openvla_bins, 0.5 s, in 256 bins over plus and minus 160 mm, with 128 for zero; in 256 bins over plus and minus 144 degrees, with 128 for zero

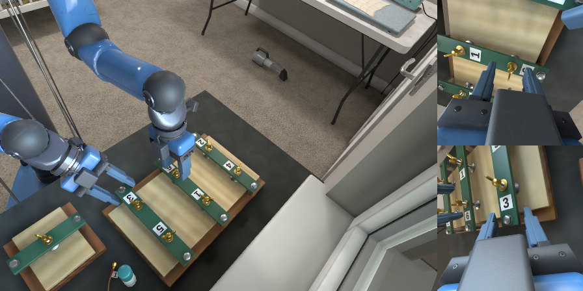R -231 107 644, 62 54 57, -64 77 -3, 46. L -103 54 658, -2 69 72, -79 -45 41, 48. Base. Camera 1521, 14 -58 -80

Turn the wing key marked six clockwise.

116 117 116 128 128 128 158 131 116 111 126 129 126 158 128 128 128
